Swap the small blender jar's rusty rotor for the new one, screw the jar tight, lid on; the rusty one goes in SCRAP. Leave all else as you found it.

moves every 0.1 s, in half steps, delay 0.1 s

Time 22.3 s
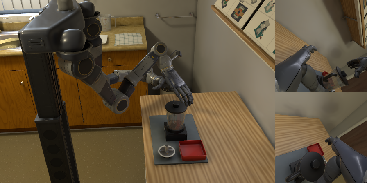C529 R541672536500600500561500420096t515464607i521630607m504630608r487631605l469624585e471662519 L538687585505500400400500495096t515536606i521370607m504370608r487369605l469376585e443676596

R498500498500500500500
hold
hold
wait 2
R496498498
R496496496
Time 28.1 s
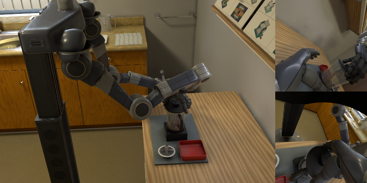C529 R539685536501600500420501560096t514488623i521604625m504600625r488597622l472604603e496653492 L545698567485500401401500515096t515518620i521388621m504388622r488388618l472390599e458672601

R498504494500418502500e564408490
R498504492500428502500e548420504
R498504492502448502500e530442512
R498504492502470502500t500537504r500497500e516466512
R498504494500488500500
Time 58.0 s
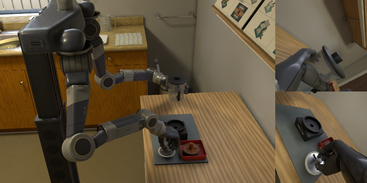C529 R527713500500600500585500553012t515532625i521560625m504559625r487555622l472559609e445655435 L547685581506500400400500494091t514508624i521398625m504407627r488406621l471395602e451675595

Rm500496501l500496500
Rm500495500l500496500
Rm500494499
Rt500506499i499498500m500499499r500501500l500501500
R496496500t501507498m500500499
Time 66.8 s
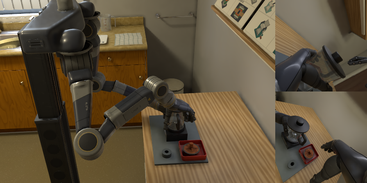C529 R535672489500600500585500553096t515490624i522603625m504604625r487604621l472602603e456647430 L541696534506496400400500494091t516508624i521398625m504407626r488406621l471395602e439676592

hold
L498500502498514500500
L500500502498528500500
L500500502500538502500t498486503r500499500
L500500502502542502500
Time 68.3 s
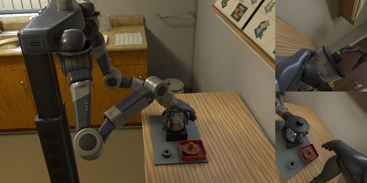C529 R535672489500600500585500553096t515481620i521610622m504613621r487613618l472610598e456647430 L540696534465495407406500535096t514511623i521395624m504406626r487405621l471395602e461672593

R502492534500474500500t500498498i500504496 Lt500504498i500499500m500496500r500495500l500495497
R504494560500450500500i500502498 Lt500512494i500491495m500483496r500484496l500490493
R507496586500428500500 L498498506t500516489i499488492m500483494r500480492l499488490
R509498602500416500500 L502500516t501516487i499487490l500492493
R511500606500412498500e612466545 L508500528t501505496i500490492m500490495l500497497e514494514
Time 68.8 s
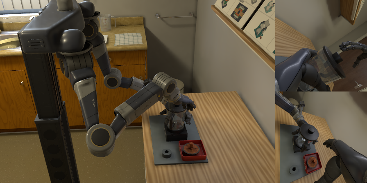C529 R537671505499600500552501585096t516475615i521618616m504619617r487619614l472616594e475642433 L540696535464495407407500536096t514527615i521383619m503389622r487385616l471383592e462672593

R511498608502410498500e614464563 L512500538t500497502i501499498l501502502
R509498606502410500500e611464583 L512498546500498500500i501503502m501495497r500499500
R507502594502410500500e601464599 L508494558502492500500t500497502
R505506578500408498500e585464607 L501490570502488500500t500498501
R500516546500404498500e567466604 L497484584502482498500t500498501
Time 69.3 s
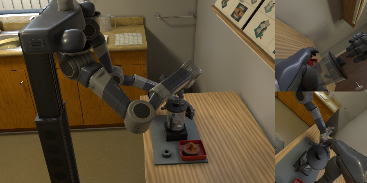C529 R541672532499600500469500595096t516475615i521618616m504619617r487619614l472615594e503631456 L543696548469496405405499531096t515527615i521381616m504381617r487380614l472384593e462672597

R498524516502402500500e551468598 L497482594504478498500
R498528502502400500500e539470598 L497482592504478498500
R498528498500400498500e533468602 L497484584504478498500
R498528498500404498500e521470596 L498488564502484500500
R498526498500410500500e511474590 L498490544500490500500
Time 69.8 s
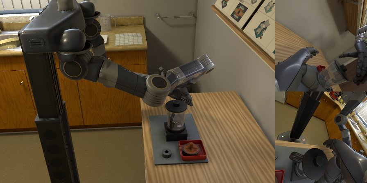C529 R541679536500600500405500530096t516475615i521618616m504619617r487619614l472615594e514623482 L544692572489500401401500511096t515525616i521381616m504381617r487380614l472384593e454674599

R500520498500430500500 L498494522
R500512498500452498500
R498506496500476498500
hold
hold
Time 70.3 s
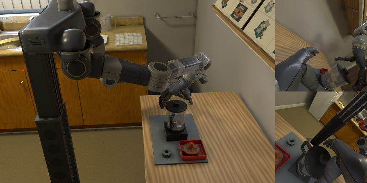C529 R541683536500600500402500482096t516475615i521618616m504619617r487619614l472615594e514621492 L544691576491499400400500509096t515525616i521381616m504381617r487380614l472384593e454674599

hold
hold
hold
R496498498 L498498498
R496498496 L498498496
hold
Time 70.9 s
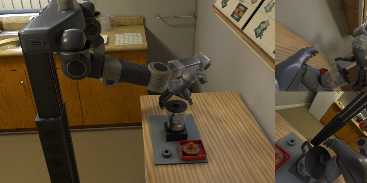C529 R541683536500600500401500483096t516475615i521618616m504619617r487619614l472615594e514621492 L544691576491499400400500509096t515525616i521381616m504381617r487380614l472384593e454674599

R496500496
R496500498500498500500 L498500498
hold
Rt500506504i500492505m500493505r500492505l500492506
R498502496t500511507i500489507m500489507r500488507l500489508
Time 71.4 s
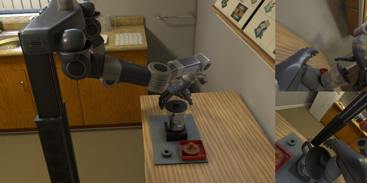C529 R541683536500600500402500482096t516475615i521618617m504619617r487619614l472615594e514621492 L544691576491499400400500509096t515525616i521381616m504381617r487380614l472384593e454674599

R496504496t500511507i500489507m500489507r500489507l500489508
Ri500488505m500488504r500489504l500490506
R498502498t500509503i500487503m500489502r500489501l500492505
Rt500506501i500493501m500489500r500488500l500494503
R498502498t500508502i500501500m501500500r500498500l501500500
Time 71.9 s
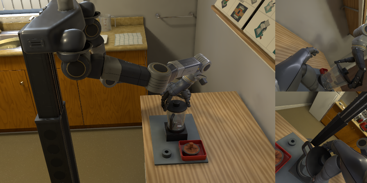C529 R540684536500600500402500482096t515486622i521602624m504600625r487598621l472598605e514621492 L544691576491499400400500509096t515525616i521381616m504381617r487380614l472384593e454674599

R498502498t500521505i499495502m500499501l500502499
R498502498500510500500t500533505i499487504m500495501
R496502498500528500500t501535504i499481504m500491501r500498500
R492504498500550500500t502536504i499478505m500487500r500495501l500499500
R490504500500574500500i499476505l500498501e490526436
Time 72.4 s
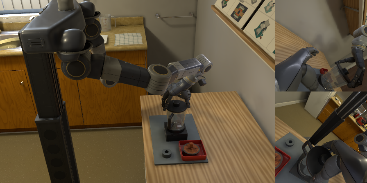C529 R541684535500600500400500503096t515490624i522606624m504602625r487600622l472600605e514623487 L544691576491499400400500509096t515525616i521381616m504381617r487380614l472384593e454674599

R490504500500592500500r501495501e483534416
R492506500502602502500i498478505r501497500e471544406
R492506500502604502500e459548404
R492504502500604500500e449550410
R494506502500604500500e441550418
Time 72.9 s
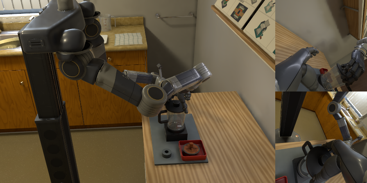C529 R540684536500600499442501581096t514488623i521605625m503600625r487598622l472598606e505634462 L544691575491500400400500509096t515525616i521381616m504381617r487380614l472384593e454674599

R496506502502604500500
R496506504502602500500
R496506504500598500500e448530456
R496506504500596500500
R496506504500594500500
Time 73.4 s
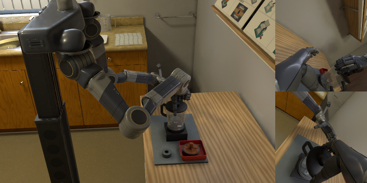C529 R539684537500600499532501595096t514488623i521605625m503601625r487598622l472598606e491643448 L544691575491500400400500509096t515525616i521381616m504381617r487380614l472384593e454674599

R496506504500594498500
R498506504500598498500t504537504m501490500r500496500
R498506504500602500500
R500504502500604500500
R500504502500604500500e517526580
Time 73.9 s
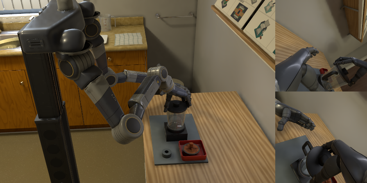C529 R540684537499600500595501531096t515489623i521605624m504601625r487598622l472598606e486655459 L544691575491500400400500509096t515525616i521381616m504381617r487380614l472384593e454674599

R500504502498604500500
R500504502498604500500e533502596
R500504500498604500500
R500504500498596500500
R498504500498566500500
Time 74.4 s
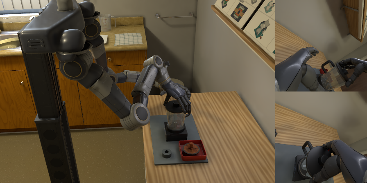C529 R541684537500600501585501447096t516489623i521605624m504601625r487598621l472598606e492656478 L544691575491500400400500509096t515525616i521381616m504381617r487380614l472384593e454674599

R498502510500534500500e536464522
R500502508500522500500e578410487
R498504494498522500500e570410485
R498506490498524502500
R498504496500522502500e516474510
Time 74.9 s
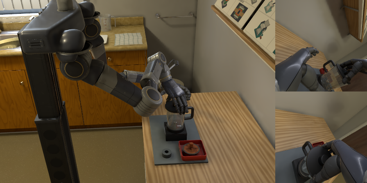C529 R541684537501600500562500421096t515489623i521605625m504600625r487598621l472598606e505641484 L544691575491500400400500509096t515525616i521381616m504381617r487380614l472384593e454674599

R498504498500520502500e520466510
R500504498500520502500e520466512
R500504498498522502500e516470516
R500504498498524500500e516470518
R500504498500548500500t502536504r501496501e522450530
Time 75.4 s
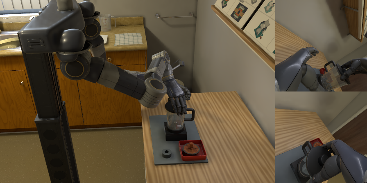C529 R541684537500600500547500412096t515489623i521605625m504600625r487598621l472598606e509634486 L544691576491499400400500509096t515525616i521381616m504381617r487380614l472384593e454674599

R500504496500576500500e524436546
R500504496500574502500e516450544
R500504498500554502500e506472530
R498504498500530500500
hold
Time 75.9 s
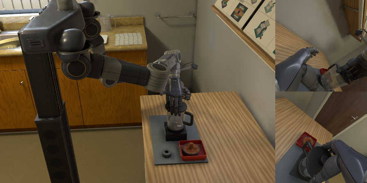C529 R541684537500600500495500400096t515489623i521605625m504600625r487598622l472598606e514622494 L544691576491499400400500509096t515525616i521381616m504381617r487380614l472384593e454674599

hold
hold
Rt501528505i499483504m500492501r501497500
R500506498t500510503i500494502m500497501r500499500
Rt500499500i500501500m500501500r500501500
Rt500499499i500502499m500502499r500502500l500502499
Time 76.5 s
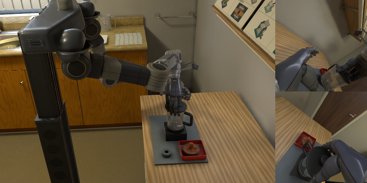C529 R541684537501600500493500400096t514486622i521606624m503601626r486598622l472598606e514622495 L544691576491499400400500509096t515525616i521381616m504381617r487380614l472384593e454674599

R498502500t501498499i500504498m500503500r500503500l500503499
R498498500500498502500t501498498i500507497m500504500r500505500l500504498
R498492500500486502500t501493495i500512492m500514494r501514496l500514491e504486496
R498486498500468500500t500488493i501513491m501512494r501518492l500514490e510468486
R496488498500438498500t499492496i500508494m501511494e512460470
R496494496500410500500i500502498m501506496l500506495e510462452
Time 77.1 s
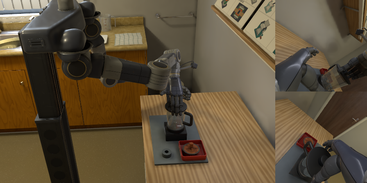C529 R542683537500600500512500401096t515475616i521618616m504615620r487615617l472611597e515617491 L544691576491499400400500509096t515525616i521381616m504381617r487380614l472384593e454674599

R496498496500398500500t498501500m500503498e508462440
R496500496500396500500t501501499
R496500496500396502500
R498500498500396502500
R498500498502396500500e483466408
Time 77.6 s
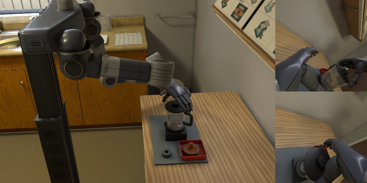C529 R541683536499600499589500455096t515475616i521619616m504619618r487619614l472615594e515608472 L544691576491499400400500509096t515525616i521381616m504381617r487380614l472384593e454674599

R496500498502396500500
R496500498502396500500e473456414
R498500498502398500500
R498498498502412500500e478444460
R500498500502426500500
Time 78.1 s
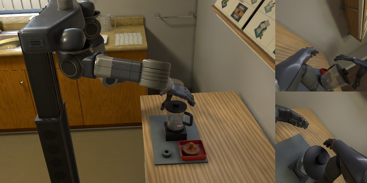C529 R540683536499600499591501542096t515475615i521619616m504619618r487619614l472615594e510598454 L544691575491500400400500509096t515525616i521381616m504381617r487380614l472384593e454673599

R498498500502434500500
R502496500502450500500
R504496500502468500500e504446538
R504496502502476498500
R500498502500478498500
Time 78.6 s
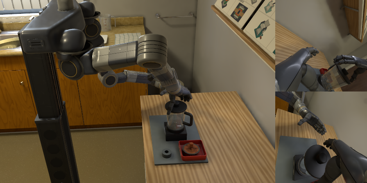C529 R540683536499600500553501585096t515475615i521619616m504619618r487619614l472615594e508580458 L544691576491499400400500509096t515525616i521381616m504381617r487380614l472384593e454674599

R498500500500476500500
R496500498500474500500
R498498498500474500500
R498498500500476500500e488572468
R498500502500468500500e486586474
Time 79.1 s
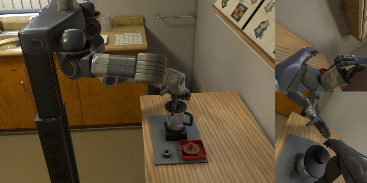C529 R541683536500600500532500595096t515475615i521619616m504619618r487619614l472615594e506598447 L544691575491500400400500509096t515525616i521381616m504381617r487380614l472384593e454674599

R498500500500446500500e486610488
R498500498500428500500e494602512
R496500498500414500500
R496500500500400500500
R496502500500394500500e543504594
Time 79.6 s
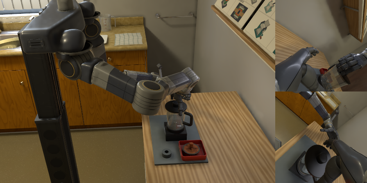C529 R541683535500600500470500595096t515475615i521619616m504619618r487619614l472615594e507619454 L544691575491500400400500509096t515525616i521381616m504381617r487380614l472384593e454674599

R496500502500394500500
R498498502498394498500e535482614
R496498500498394498500e529474620
R498496498498410498500
R498496498498432498500
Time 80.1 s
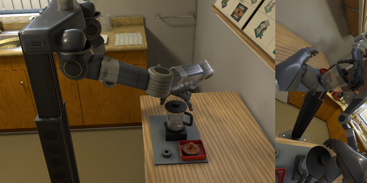C529 R540684536499600501404499527096t515475615i521619616m504619618r487619614l472615594e516615481 L544691576491499400400500509096t515525616i521381616m504381617r487380614l472384593e454674599

R498498498498458498500
R498500498498482500500
hold
L498498498
hold
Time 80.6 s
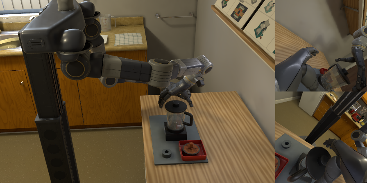C529 R540683536499600500400499501096t515475615i521619616m504619618r487619614l472615594e516614488 L544691576491499400400500509096t515525616i521381616m504381617r487380614l472384593e454674599

R498498498
hold
R498498498
hold
R498498498
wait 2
R496502500t500502502i500496503m500495504r500495503l500495504
R496504502t500511507i500489507m500488507r500488507l500489508
Rt500511507i500489507m500488507r500489507l500489508
R498502500t500509505i500488506m500487504r500489505l500489507
